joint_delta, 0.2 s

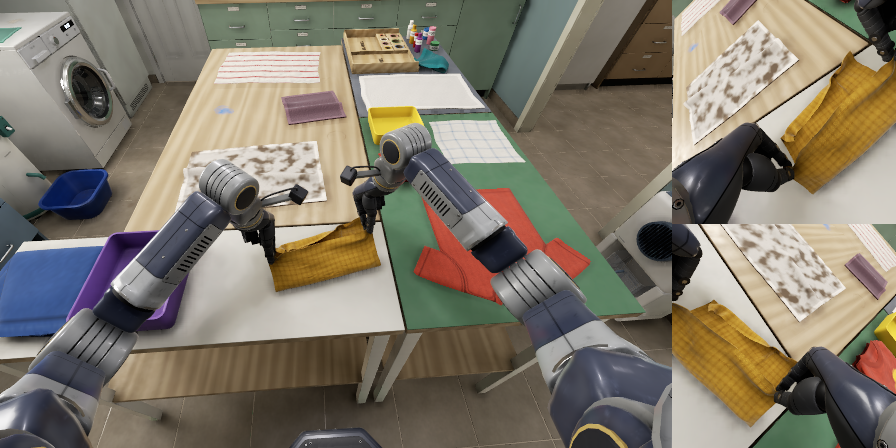R joints 20 58 -55 67 49 -88 9, 564 -103 72, -37 -7 -93, 84 40 -36, 0, tips 15 40 125, 17 52 126, 6 45 63, -10 43 56, -22 42 51. L joints 29 50 -62 90 37 -98 44, 496 118 67, -37 -7 -93, -93 -6 37, 0, tips 14 -39 125, 16 -52 126, 6 -45 63, -10 -43 56, -22 -42 51. Torso joints 623. Base. Camera 112 -4 621, 64 -3 -76, -5 -100 0

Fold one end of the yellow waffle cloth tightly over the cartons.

R493495498483496515494500t502524490i504478491m500500500r500500500l501499500 L499496498486495514493501t503476490i505523490m500500500r500500500l500500500
